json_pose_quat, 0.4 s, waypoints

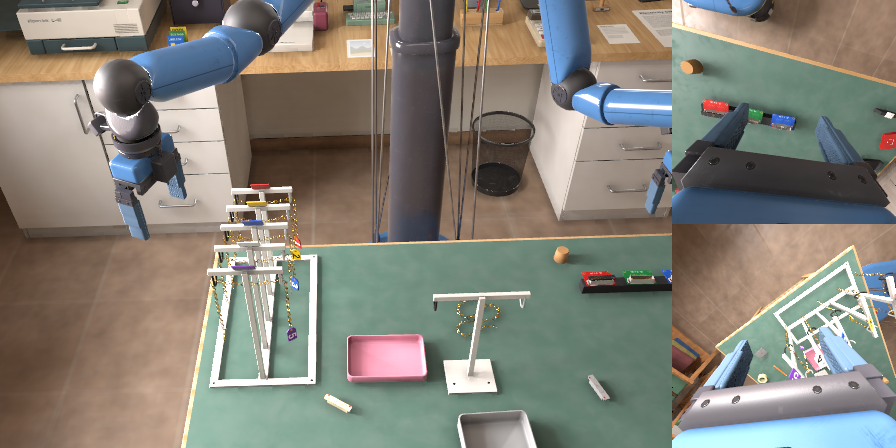R 656 -558 383, -2 1 -100, -89 46 2, 94. L 464 432 155, 0 0 -100, 0 100 0, 94. Base. Camera 1489 -307 1055, -75 3 -66, 6 100 -3
{"right": {"position": [0.656, -0.558, 0.383], "rotation": [0.005, 0.521, -0.853, -0.010], "gripper": 0.094}, "left": {"position": [0.464, 0.432, 0.155], "rotation": [0.000, 0.000, -1.000, 0.000], "gripper": 0.094}, "base": [0.000, 0.000, 0.000]}

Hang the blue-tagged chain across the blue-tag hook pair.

{"done": true}
